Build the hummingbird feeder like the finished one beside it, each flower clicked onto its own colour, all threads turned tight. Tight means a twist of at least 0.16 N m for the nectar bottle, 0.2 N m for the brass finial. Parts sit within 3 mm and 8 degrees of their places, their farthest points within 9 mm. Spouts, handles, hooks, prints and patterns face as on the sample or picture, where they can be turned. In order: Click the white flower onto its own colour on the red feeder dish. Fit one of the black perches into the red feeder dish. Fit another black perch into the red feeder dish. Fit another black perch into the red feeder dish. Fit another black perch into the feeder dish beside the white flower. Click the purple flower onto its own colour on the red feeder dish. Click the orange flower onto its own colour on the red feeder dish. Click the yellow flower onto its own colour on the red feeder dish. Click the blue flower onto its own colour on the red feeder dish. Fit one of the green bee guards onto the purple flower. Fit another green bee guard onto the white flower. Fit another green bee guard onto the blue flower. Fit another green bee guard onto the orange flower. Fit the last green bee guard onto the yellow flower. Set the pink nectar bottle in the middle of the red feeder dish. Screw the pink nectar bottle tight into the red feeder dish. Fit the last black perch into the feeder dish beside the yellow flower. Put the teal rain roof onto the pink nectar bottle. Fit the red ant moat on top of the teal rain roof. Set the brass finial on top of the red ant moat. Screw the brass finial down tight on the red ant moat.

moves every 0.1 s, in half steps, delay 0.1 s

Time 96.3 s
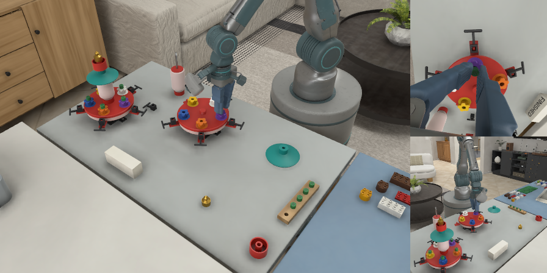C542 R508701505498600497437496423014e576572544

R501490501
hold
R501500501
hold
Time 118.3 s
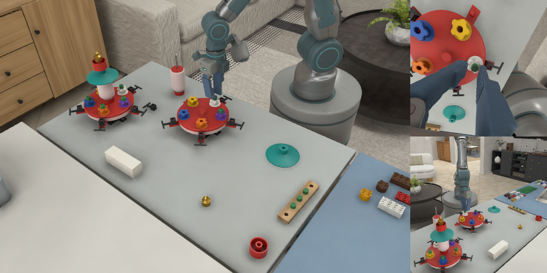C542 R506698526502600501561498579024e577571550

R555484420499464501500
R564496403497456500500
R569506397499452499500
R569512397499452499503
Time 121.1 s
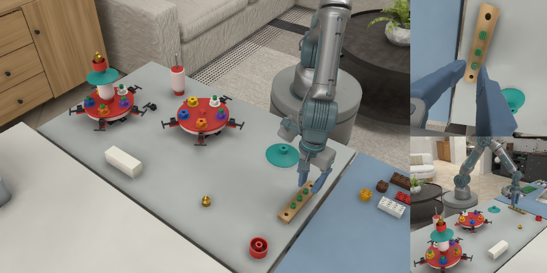C542 R568713433500600500425500567027e587582506

R501510501
R501518501
R501522501
R501520501
R504518502
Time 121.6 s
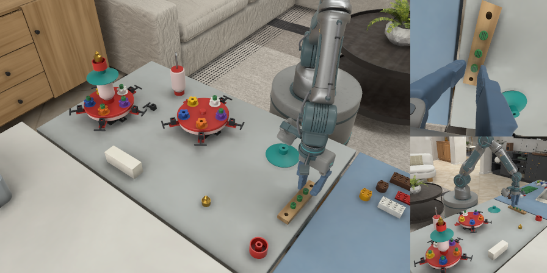C542 R568716433500600500425500567027e587583504

R504516502
R503510500
R501506501500500500473
hold
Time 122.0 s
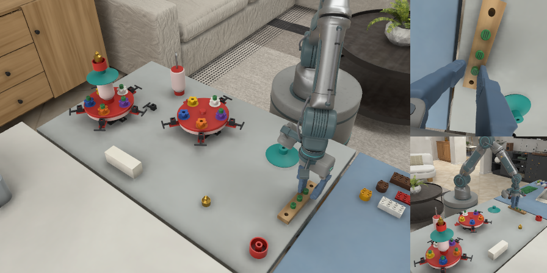C542 R568719433500600500425500567027e587584502

hold
hold
hold
hold
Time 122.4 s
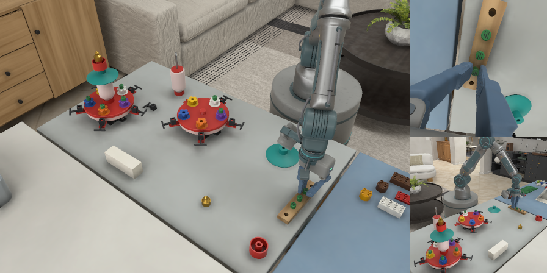C542 R569719433500600500425500567014e587584502

R501498501
R501482501
R497464505
R482448522499510499500
R461444540500522500500
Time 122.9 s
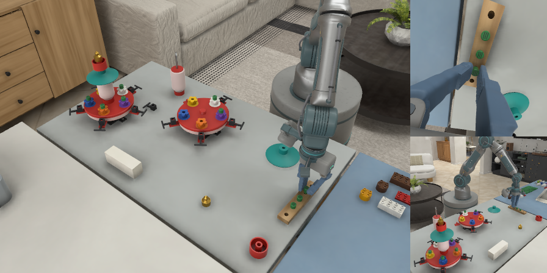C542 R568716433500600500425500567014e587583504

R434450561500532500500
R415460575501540499500
R406470583501546499500
R405474586503548500500
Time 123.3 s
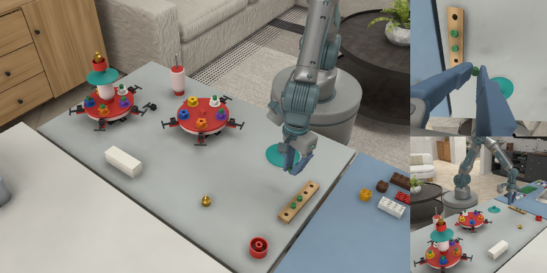C542 R555705444501600499442501581014e584577516

R405480586504548502500
R403482586504546502500
R404484588504546502500
R402486589504548502500
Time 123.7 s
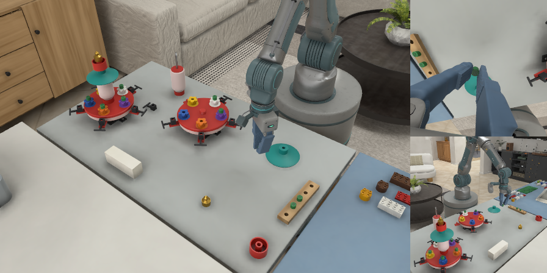C542 R535700461502600500473500596014e579574527

R402488589504548502500
R401490587503548500500
R403492586503548503500
R404494588504548502500
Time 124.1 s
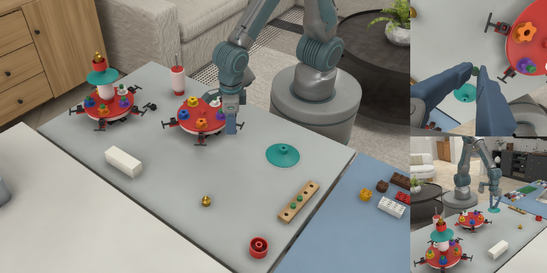C542 R514697479503600501508499600014e573574533

R404496588504548502500
R401500587504548502500
R404504585504546502500
R413510580503542503500
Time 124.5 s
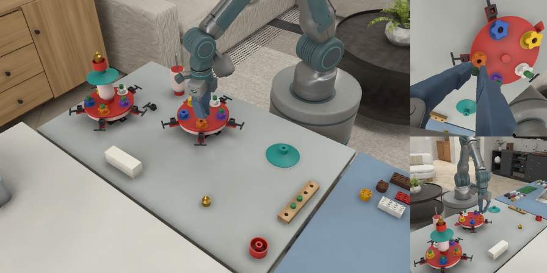C542 R493696496503600502543497590014e564576537

R438518557503530503500
R464520535503518503500
R485514513501508501500
hold
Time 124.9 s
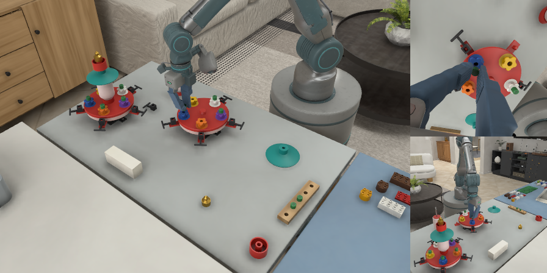C542 R478699508503600503562496578014e555580539

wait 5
R504500502
hold
hold
R503502500
hold
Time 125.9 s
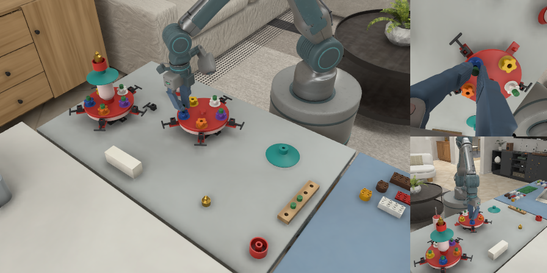C542 R478699509503600503563496578014e554580539

R504502499
R504502499
R504506502
R504510502
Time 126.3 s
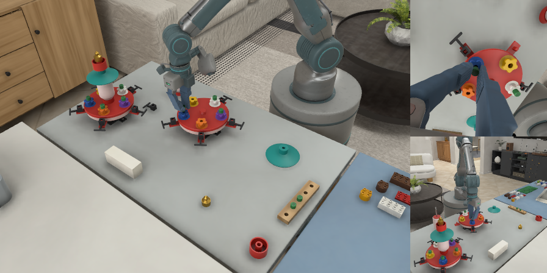C542 R478700508503600503563496578014e554580539

R503512500
R503512500
R501514501
R501518501
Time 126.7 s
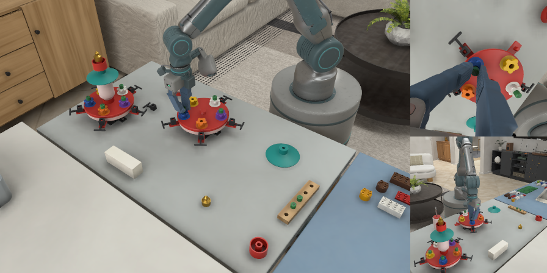C542 R478701508503600503563496578014e553581539

R503520500
R503516500
R503516500
R503522500500500500500
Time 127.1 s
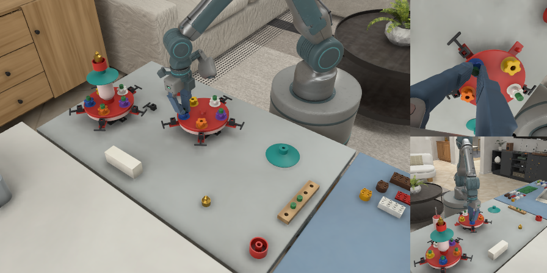C542 R478703509503600503563496578014e552581538

R503526500
R503502500500500500500
hold
hold
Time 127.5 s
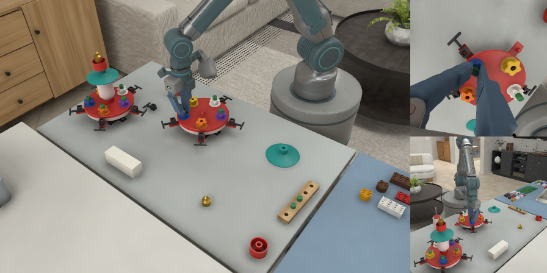C542 R478703509502600503563496577014e552581538

hold
hold
hold
R504500502
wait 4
R503500500500500500511
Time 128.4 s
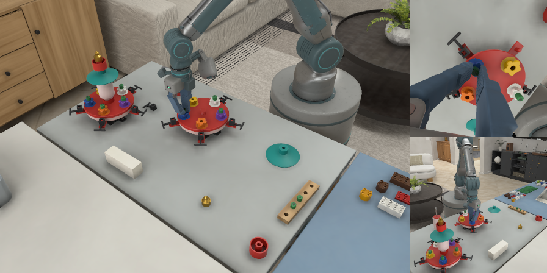C542 R478703509502600503563496577014e553581538

hold
hold
hold
R503494500
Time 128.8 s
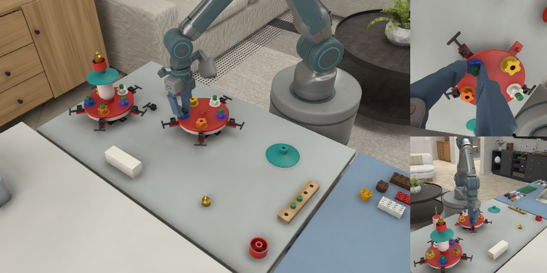C542 R478703509502600503563496577025e553581538

R504476502
R513462491500494500500
R531460472500484500500
R553472445497472500500
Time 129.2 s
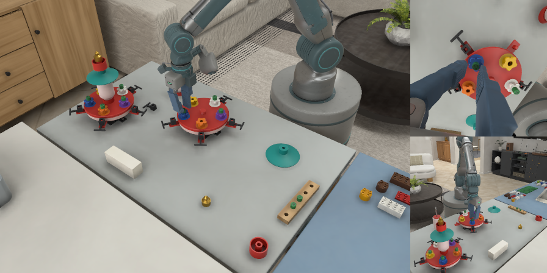C542 R480697507502600503561496579025e556579539

R570486422497462500500
R582498409499456499500
R585508403499454499500
R585512403497452500500
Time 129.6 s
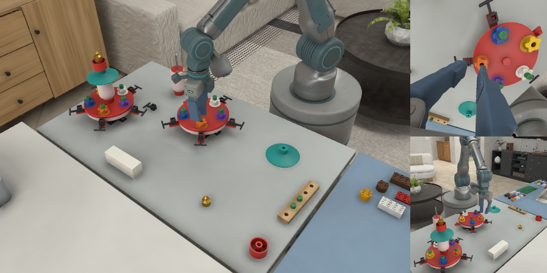C542 R495695490502600503536497593025e564576535

R585516403497452500500
R588518403496452498500
R587520402497454497500
R585522403499454499500
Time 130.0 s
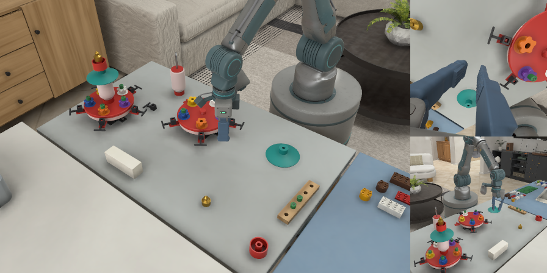C542 R513698470501600502501498600025e571576529

R585524403497452500500
R585524403496452498500
R584526405496454498500
R584528405497454500500
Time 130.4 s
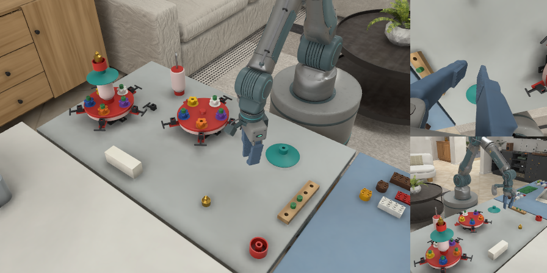C542 R531703449500600502467498594025e575578519

R584528405497454500500
R584530407497454500500
R579532411497456500500
R565530426499464499500
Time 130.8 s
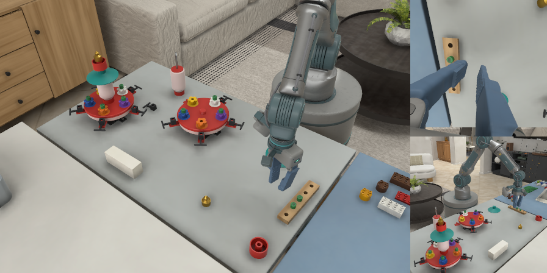C542 R549708430499600501437499578025e579583506

R544526450499476499500
R524518476497488497500
R509508492
R501502501497498500500
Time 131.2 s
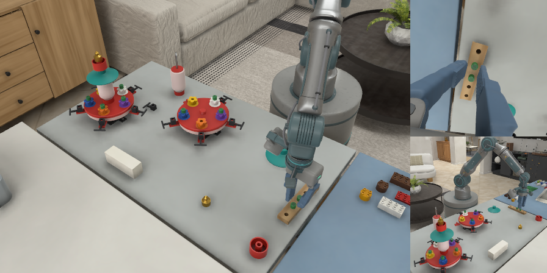C542 R557713420500600501426500567025e582588497

hold
hold
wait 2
R497500503
hold
